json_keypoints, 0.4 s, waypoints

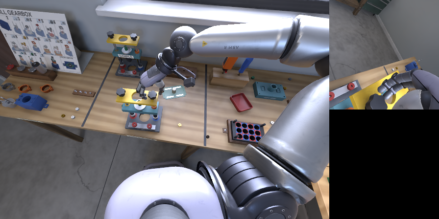R 374 10 230, 0 -1 -100, -12 99 -1, 42, tips 12 12 104, 20 67 105, 5 67 105, -8 34 55. Base. Head -6 63. Camera 113 -8 615, 45 -4 -89, -10 -99 0
{"arm": {"points": [374.0, 10.3, 350.0, 377.8, -21.4, 230.2, 370.2, 40.6, 229.8], "thumb": [12.1, 11.8, 104.4], "index": [20.0, 66.8, 105.2], "middle": [4.9, 67.0, 105.4], "ring": [-8.2, 33.6, 55.1]}, "base": [0.0, 0.0, 0.000], "head": [-0.100, 1.098]}

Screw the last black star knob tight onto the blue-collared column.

{"arm": {"points": [374.7, 10.7, 349.3, 401.8, -4.6, 229.3, 347.6, 25.7, 229.2], "thumb": [12.2, 11.7, 104.4], "index": [20.0, 67.2, 105.2], "ring": [-8.2, 33.8, 55.6]}, "head": [-0.099, 1.096]}
